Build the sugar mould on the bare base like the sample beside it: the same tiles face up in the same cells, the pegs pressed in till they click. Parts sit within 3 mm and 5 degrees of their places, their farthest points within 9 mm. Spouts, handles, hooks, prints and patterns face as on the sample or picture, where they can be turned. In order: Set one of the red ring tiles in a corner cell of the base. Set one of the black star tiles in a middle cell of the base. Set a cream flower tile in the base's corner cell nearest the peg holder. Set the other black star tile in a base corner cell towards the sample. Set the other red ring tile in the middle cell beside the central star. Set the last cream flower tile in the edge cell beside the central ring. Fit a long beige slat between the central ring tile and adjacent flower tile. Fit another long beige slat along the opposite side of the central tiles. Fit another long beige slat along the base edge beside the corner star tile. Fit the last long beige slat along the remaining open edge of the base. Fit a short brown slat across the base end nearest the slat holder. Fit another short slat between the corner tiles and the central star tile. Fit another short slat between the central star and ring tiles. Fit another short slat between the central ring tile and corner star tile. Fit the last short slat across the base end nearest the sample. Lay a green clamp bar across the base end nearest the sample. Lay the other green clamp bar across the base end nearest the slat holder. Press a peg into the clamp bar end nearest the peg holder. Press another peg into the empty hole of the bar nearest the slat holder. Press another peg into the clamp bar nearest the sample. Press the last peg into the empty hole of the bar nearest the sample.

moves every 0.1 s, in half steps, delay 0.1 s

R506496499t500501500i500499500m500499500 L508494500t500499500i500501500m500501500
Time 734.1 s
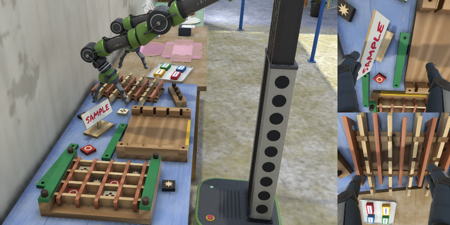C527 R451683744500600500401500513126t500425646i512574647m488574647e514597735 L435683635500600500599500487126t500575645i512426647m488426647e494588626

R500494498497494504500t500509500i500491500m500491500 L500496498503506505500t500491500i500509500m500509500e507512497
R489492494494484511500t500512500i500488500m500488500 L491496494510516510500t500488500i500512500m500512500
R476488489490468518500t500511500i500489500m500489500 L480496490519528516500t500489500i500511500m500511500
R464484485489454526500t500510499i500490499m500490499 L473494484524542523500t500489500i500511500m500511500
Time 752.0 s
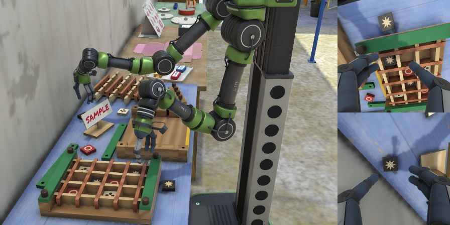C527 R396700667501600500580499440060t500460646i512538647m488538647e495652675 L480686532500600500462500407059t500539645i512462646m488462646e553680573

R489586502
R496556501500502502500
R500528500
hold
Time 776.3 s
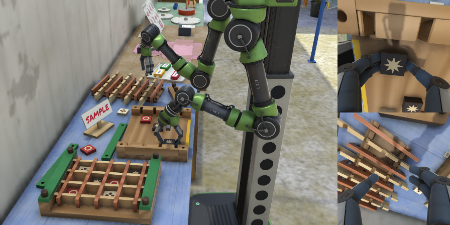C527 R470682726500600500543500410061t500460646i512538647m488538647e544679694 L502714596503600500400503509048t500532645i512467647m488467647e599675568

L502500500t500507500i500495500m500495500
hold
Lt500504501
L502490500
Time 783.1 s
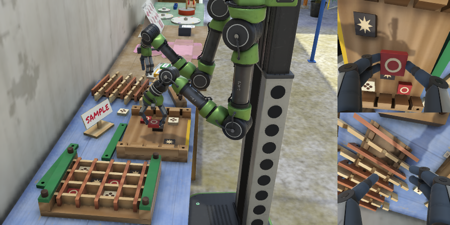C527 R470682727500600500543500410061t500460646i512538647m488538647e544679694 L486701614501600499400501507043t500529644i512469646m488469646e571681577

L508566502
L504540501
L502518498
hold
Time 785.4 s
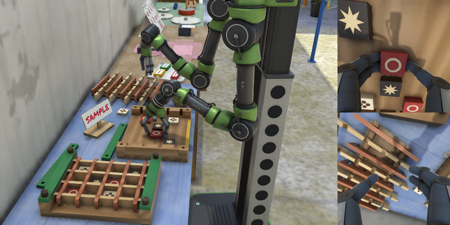C527 R470682727500600500543500410061t500460646i512538647m488538647e544679694 L487714614502600500400502509053t500535645i512464647m488464647e577680573

L502496498
L502480498500500502500
L502460498501500504500
L500430502504496511500
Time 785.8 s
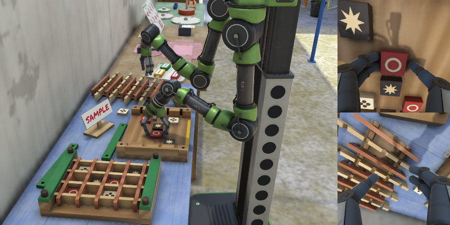C527 R470682727500600500543500410061t500460646i512538647m488538647e544679694 L487714614502600500400502509060t500539646i512462647m488462647e577680573

L499410504509488518500
L493414515514468523500
L487434524520448522500
L481456533524434521500
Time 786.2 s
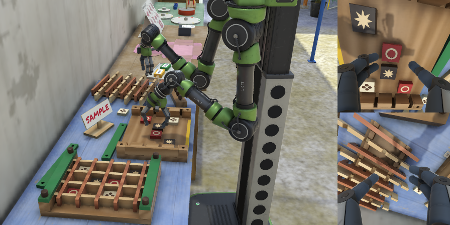C527 R470682727500600500543500410061t500460646i512538647m488538647e544679694 L487700615493600504400492501060t500539646i512462647m488462647e577680573

L479472535527428518500
L477480536529428516500
L477484536532428514500
L477484536535428511500
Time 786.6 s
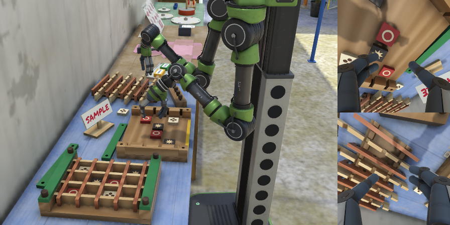C527 R470682727500600500543500410061t500460646i512538647m488538647e544679694 L482694622478597513410485459060t500539646i512462647m488462647e572681575

L479484535539430510500
L479484535541432508500
L479484535544434507500
L477484534546434505500
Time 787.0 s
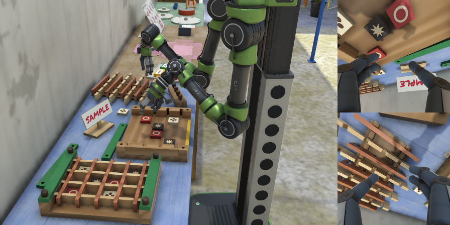C527 R470682727500600500543500410061t500460646i512538647m488538647e544679694 L478691628464591522437494422060t500539646i512462647m488462647e567681579

L477486534548436503500
L477486534551438500500
L477486534553440498500
L477484534556442497500
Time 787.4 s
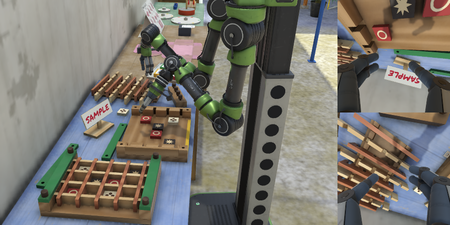C527 R470682727500600500543500410061t500460646i512538647m488538647e544679694 L473689635451582530472518406060t500539646i512462647m488462647e562681584

L479484535558444495500
L479486535558446493500
L477484534561448492500
L477484534562450488500
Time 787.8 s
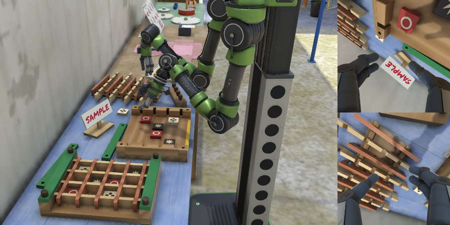C527 R470682727500600500543500410061t500460646i512538647m488538647e544679694 L469686642441571538506551414060t500539646i512462647m488462647e558680587

L477484534560452485500
L475484534559452479500
L475484534560454475500
L475484536557454469500
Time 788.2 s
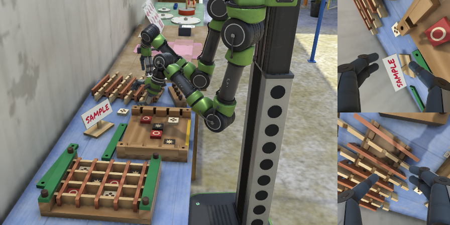C527 R470682727500600500543500410061t500460646i512538647m488538647e544679694 L464683648435562544534576444060t500539646i512462647m488462647e554679589

L475484536556454464500
L474482538551454459500
L475482536547454456500
L475480536540454451500
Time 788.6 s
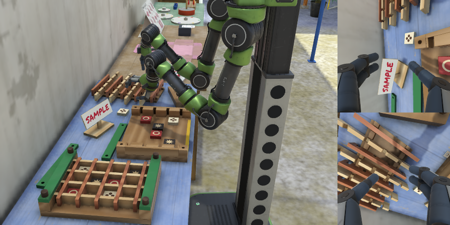C527 R470682727500600500543500410061t500460646i512538647m488538647e544679694 L459681655434560545561578485060t500539646i512462647m488462647e547678592

L475482536537452448500
L475486536531450447500
L477494536527448446500
L477502536523448445500
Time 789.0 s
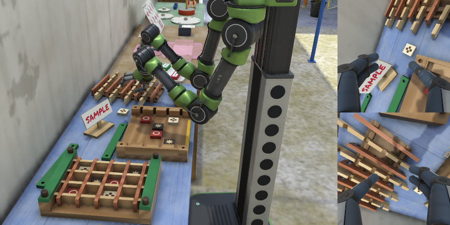C527 R470682727500600500543500410061t500460646i512538647m488538647e544679693 L454678662441570542581555522060t500539646i512462647m488462647e537674597

L477508536519446445500
L475512534517444446500
L475518534514440448500
L475536534508440451500
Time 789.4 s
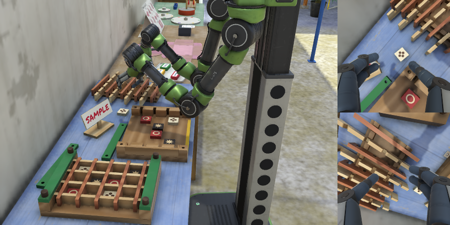C527 R470682727500600500543500410061t500460646i512538647m488538647e544679693 L450680669455583533581522554060t500539646i512462647m488462647e527669602

L477558534500440449500
L477586532492440449500
L478606530487442451500
L480614529483446454500
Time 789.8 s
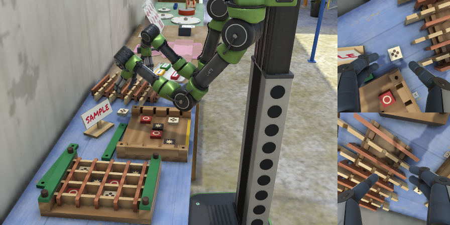C527 R470682727500600500543500410061t500460646i512538647m488538647e544679693 L446689675473594520558499581060t500539646i512462647m488462647e521664607

L483612525480454459500
L489594516482466470500
L494572509485480481500
L500540502492490490500
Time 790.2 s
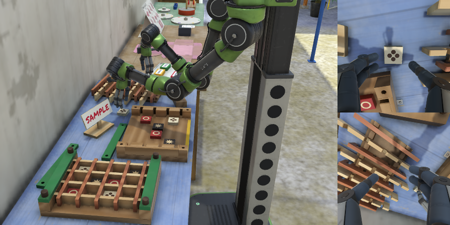C527 R470682727500600500543500410061t500460646i512538647m488538647e544679693 L443709679496600504531498595060t500539646i512462647m488462647e512655614

hold
hold
hold
hold
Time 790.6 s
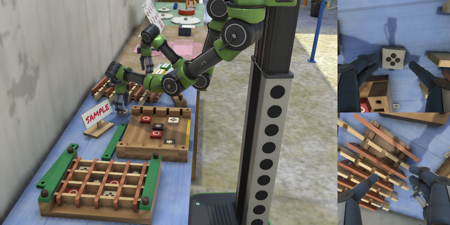C527 R470682727500600500543500410061t500460646i512538647m488538647e544679693 L442715680500600500527500596060t500539646i512462647m488462647e510652616

hold
hold
hold
L503498496
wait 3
L502508498
L502520498
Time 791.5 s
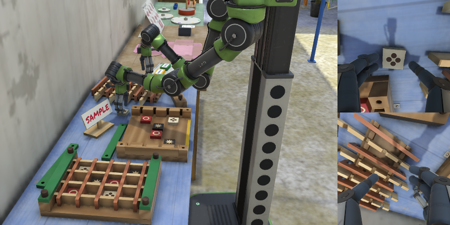C527 R470682727500600500543500410061t500460646i512538647m488538647e544679693 L442715679500600500527500596060t500539646i512462647m488462647e510652615

L502526498
L502526498
L502518498
hold
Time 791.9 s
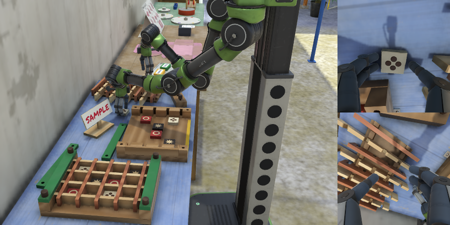C527 R470682727500600500543500410061t500460646i512538647m488538647e544679693 L442719679500600500527500596060t500539646i512462647m488462647e510651616

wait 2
Lt500496500i500504500m500504500
L500500498t500495500i500505500m500505500
Lt500495500i500505500m500505500
Lt500495500i500505500m500505500
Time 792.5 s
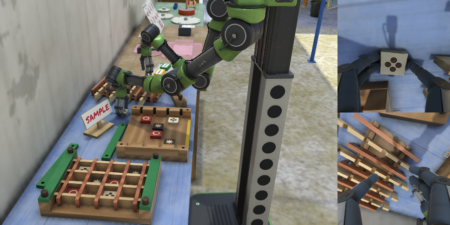C527 R470682727500600500543500410061t500460646i512538647m488538647e544679693 L442720679500600500527500596055t500536646i512465647m488465647e510651616

Lt500495500i500505500m500505500
Lt500495500i500505500m500505500
Lt500499500i500501500m500501500
L505496497t500486496i500510497m500510497
L505482497t500474490i500520494m500520494
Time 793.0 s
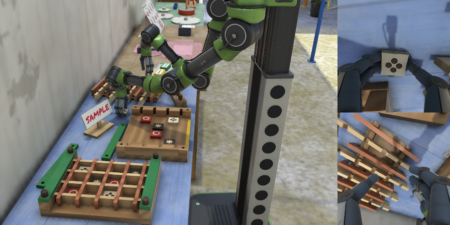C527 R470682727500600500543500410061t500460646i512538647m488538647e544679693 L442720679500600500527500596047t500533646i512469647m488469647e509651616

L503460496t500465485i500527491m500527491
L504432491t500467486
L507408483i500528491m500528491
L513384476500498500500t500468487
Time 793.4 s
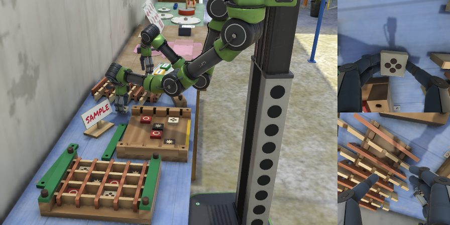C527 R470682727500600500543500410061t500460646i512538647m488538647e544679693 L442715679500600500527500596043t500529644i512470646m488469646e510652615

L516366473
L519358465500496500500
L523364454
L535392427498494500500
